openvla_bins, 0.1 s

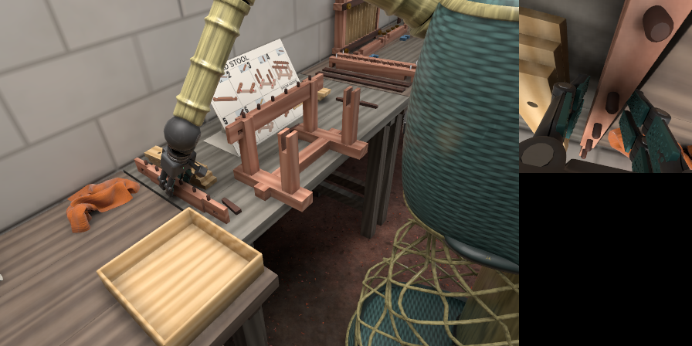R -250 28 1022, -28 54 79, -66 50 -57, 50. Base. Camera 1438, -10 -80 -59

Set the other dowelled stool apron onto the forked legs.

128 128 128 126 128 128 22 128 128 128
